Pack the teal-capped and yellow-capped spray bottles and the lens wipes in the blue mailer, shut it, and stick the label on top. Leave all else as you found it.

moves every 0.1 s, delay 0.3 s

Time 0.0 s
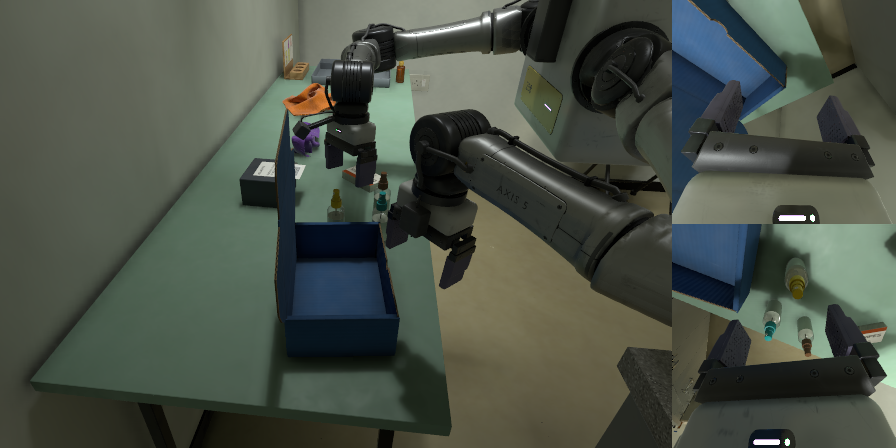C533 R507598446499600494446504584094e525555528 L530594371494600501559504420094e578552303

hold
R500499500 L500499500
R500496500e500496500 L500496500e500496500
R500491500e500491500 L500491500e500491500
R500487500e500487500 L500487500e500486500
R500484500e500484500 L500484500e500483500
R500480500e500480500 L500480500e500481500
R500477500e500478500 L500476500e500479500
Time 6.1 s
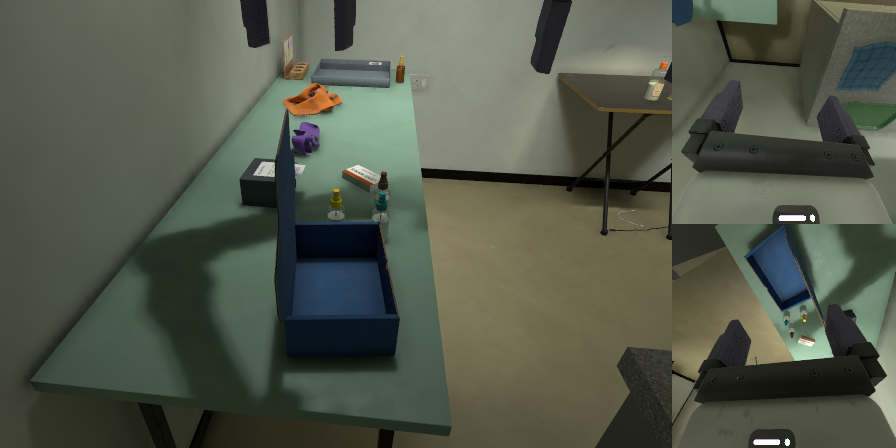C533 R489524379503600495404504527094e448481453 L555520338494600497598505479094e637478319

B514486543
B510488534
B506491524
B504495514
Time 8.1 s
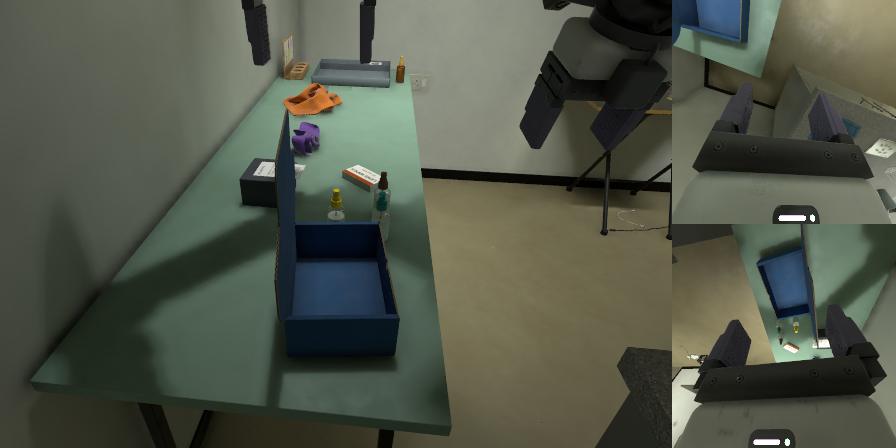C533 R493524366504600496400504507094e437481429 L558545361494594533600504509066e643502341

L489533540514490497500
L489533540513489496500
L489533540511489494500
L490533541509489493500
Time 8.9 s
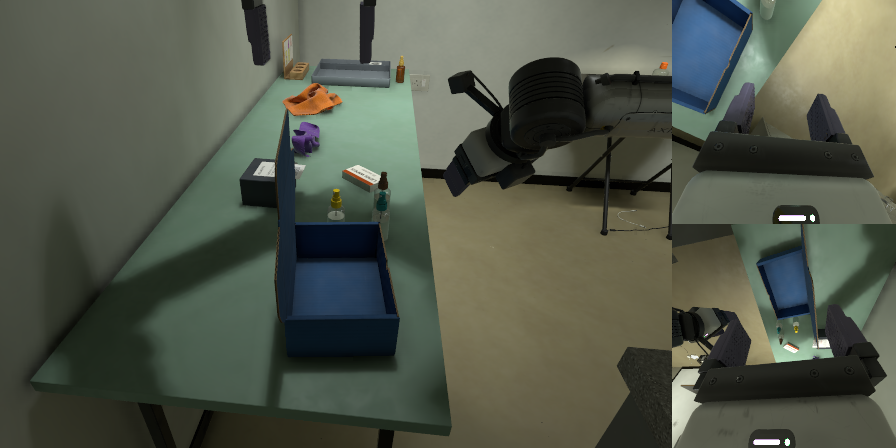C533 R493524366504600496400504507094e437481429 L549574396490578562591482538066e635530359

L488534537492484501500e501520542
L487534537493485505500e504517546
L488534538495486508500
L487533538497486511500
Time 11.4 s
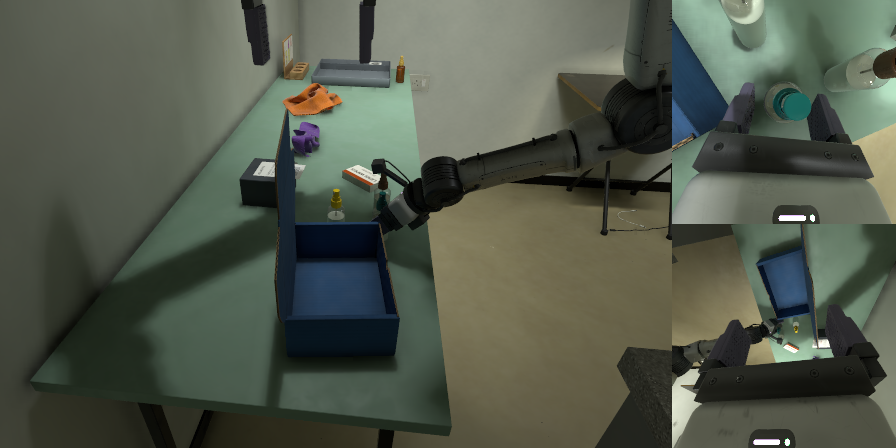C533 R493524366504600496400504507094e437481429 L525627445447575539559500581066e620553411

hold
hold
hold
hold
hold
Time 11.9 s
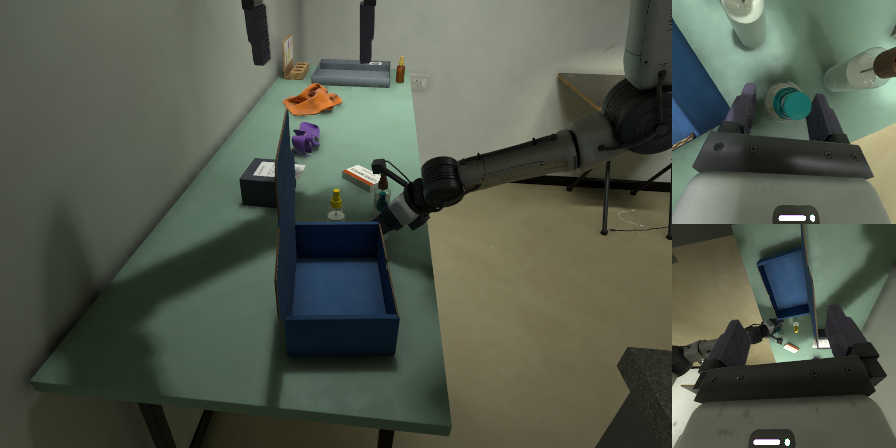C533 R493524366504600496400504507094e437481429 L525627445447576539559500581049e620553411

hold
hold
hold
hold
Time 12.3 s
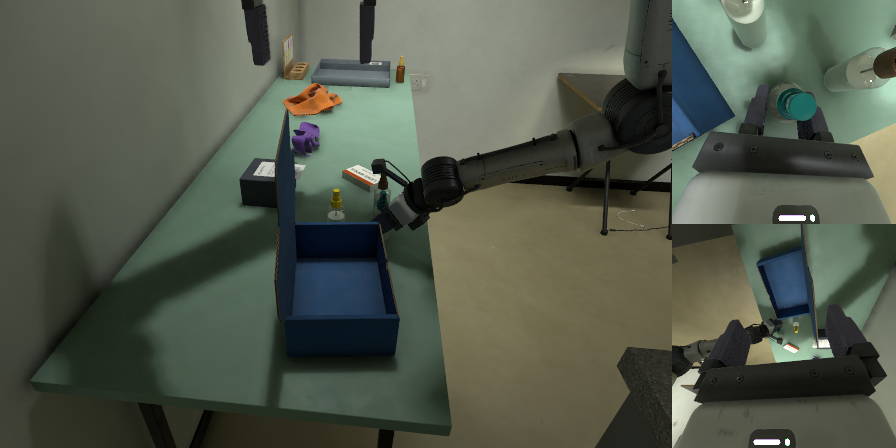C533 R493524366504600496400504507094e437481429 L525627445447576539559500581037e620553411

L499486499498501500500
L498472498496503500500e510496507
L496463495492506499500e509497507
L493459491488509498500e504499503
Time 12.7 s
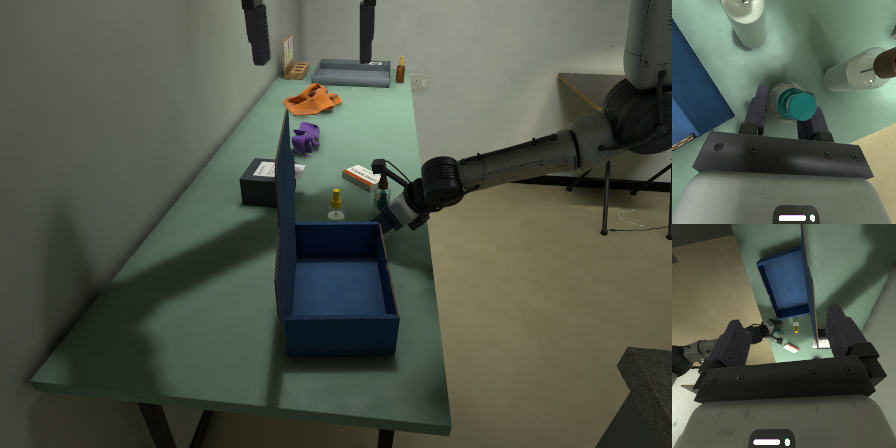C533 R493524366504600496400504507094e437481429 L525625445447576538560501580037e621553412

L491460489486510497500
L491464489485510496500
L491471486484508496500
L492477482483505496500
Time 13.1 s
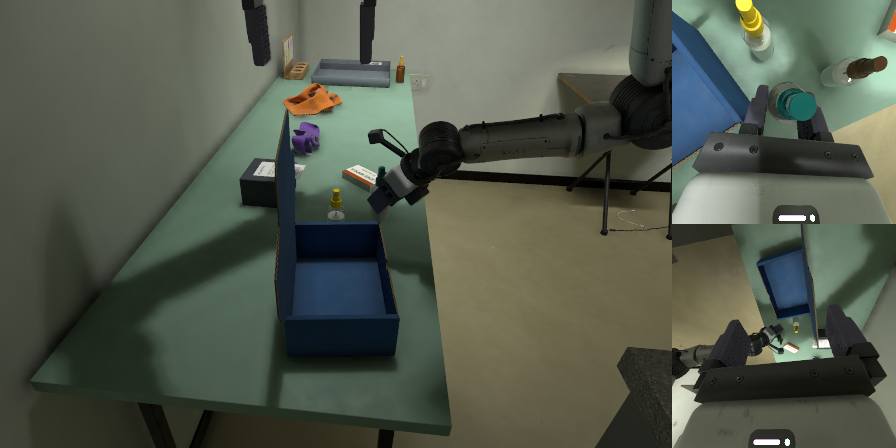C533 R493524366504600496400504507094e437481429 L523608442453583532569511572037e623552413

L493486479482504496500
L493494477482504496500
L493500474482504495500
L495503473483504494500
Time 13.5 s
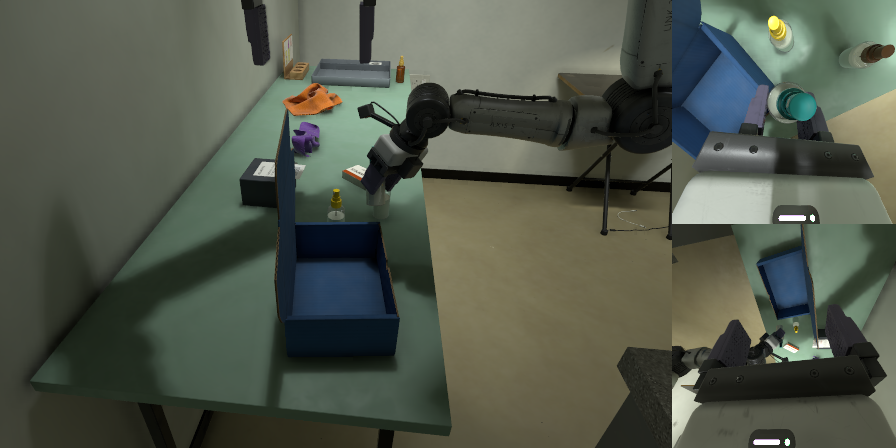C533 R493524366504600496400504507094e437481429 L519598435461591514576524560037e618554412

L496505474483504493500
L496505474483504492500
L495505474484505491500
L495505474485505490500
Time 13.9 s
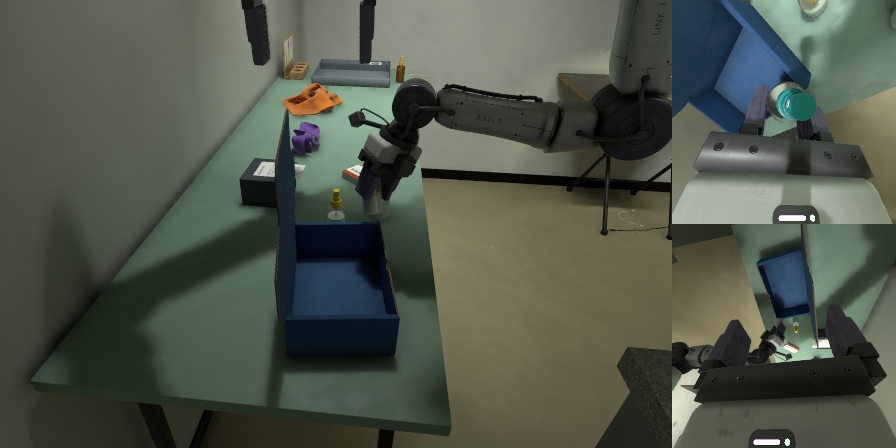C533 R493524366504600496400504507094e437481429 L517599423468594491582532548037e611556409

L496504473485504490500
L497504474485504490500
L497505474485504490500
L496505474485503489500
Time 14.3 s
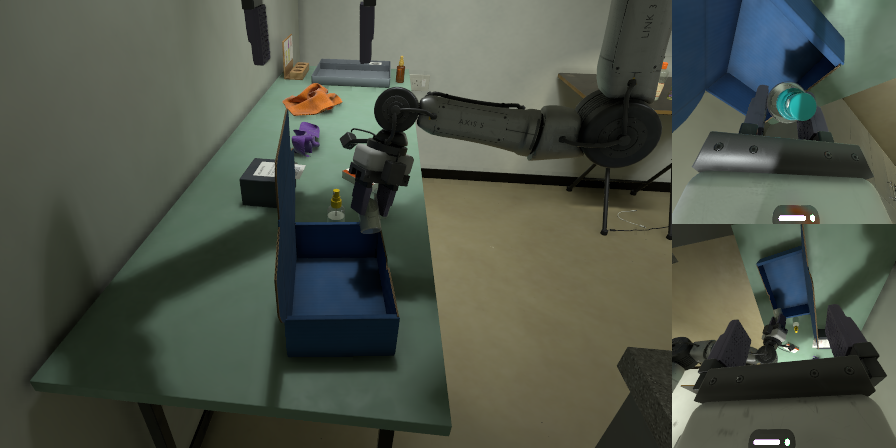C533 R493524366504600496400504507094e437481429 L514601412480593471589530535037e603557404

L496504474485503488500
L496504475486504488500
L496505475486503488500
L496506475486503488500
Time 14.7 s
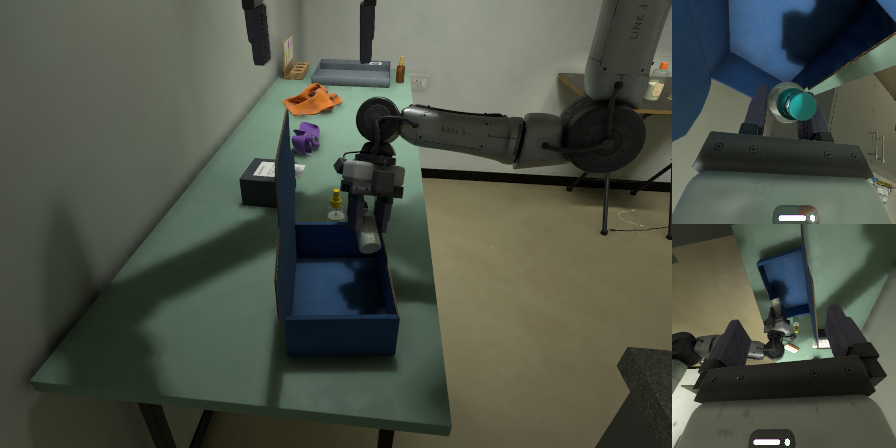C533 R493524366504600496400504507094e437481429 L512603401492587451595522524037e594557400

L496507475487503488500
L497508475487503488500
L497508479490502490500
L498509485493501493500
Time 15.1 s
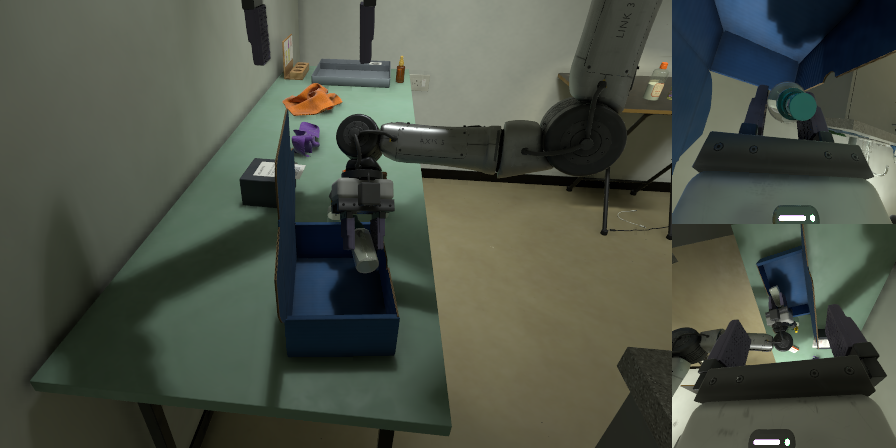C533 R493524366504600496400504507094e437481429 L511606390503575434598509515037e585556396

L499506492496500496500
hold
hold
hold
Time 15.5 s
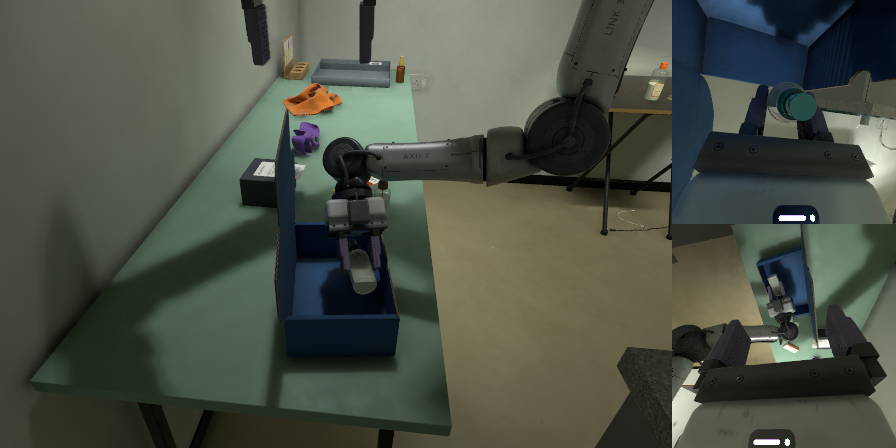C533 R493524366504600496400504507094e437481429 L510609383510566425599500513037e580555394

L501512498
L501525497
L501532496
L501533496
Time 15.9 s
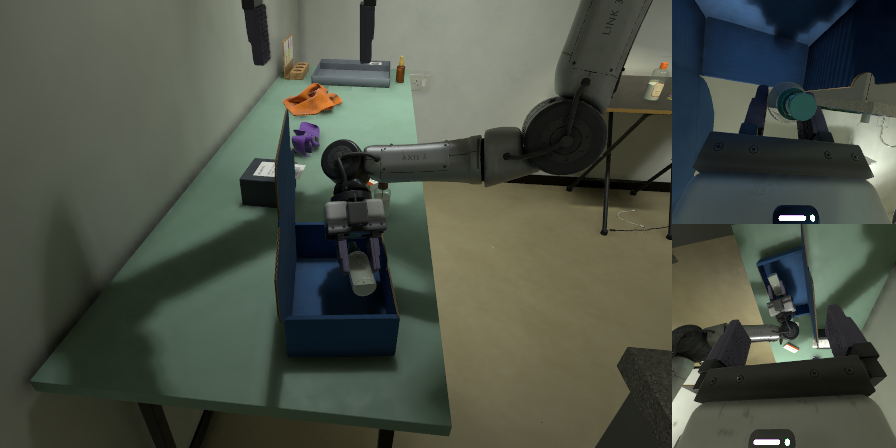C533 R493524366504600496400504507094e437481429 L510613383510566425599500513037e579555395

L500528496
L500522497
L500517498
L501514499
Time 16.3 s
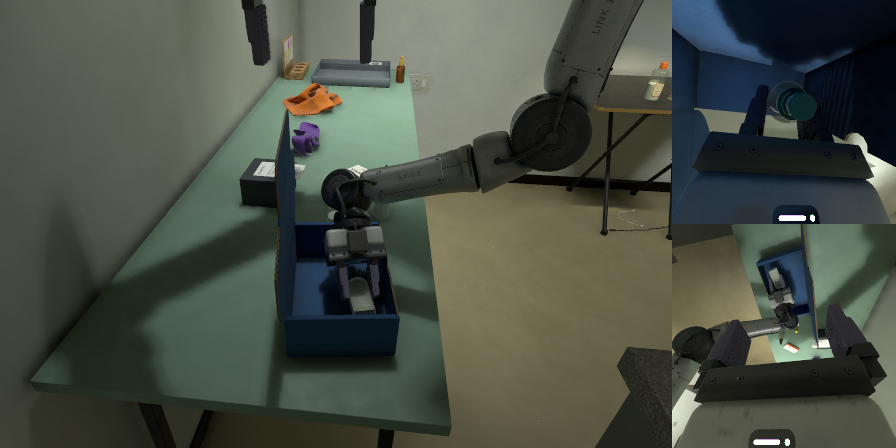C533 R493524366504600496400504507094e437481429 L510625381510565425599500513037e574555398

L501508499
L500502500
hold
hold
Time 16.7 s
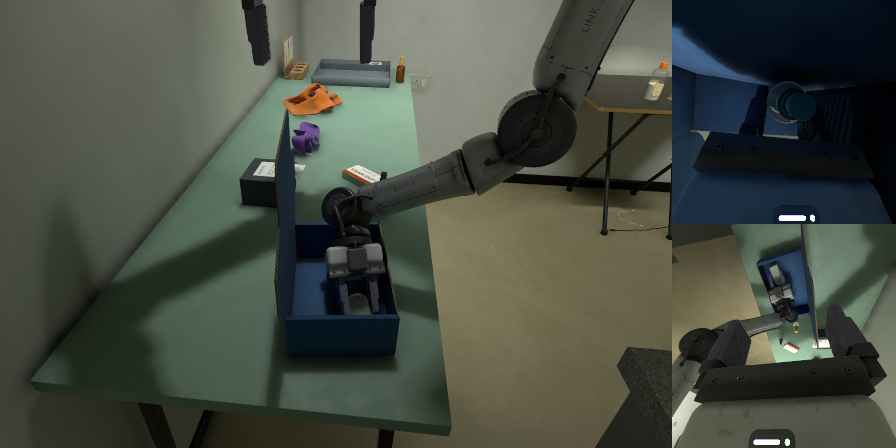C533 R493524366504600496400504507094e437481429 L510631380510566425599500513037e571554399

L500500500500500500507
hold
hold
hold
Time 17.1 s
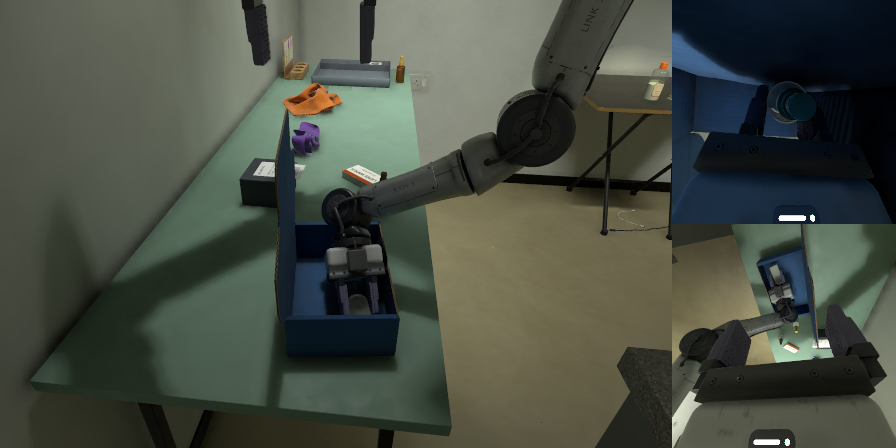C533 R493524366504600496400504507094e437481429 L510631380510566425599500513037e571554399

hold
hold
hold
hold
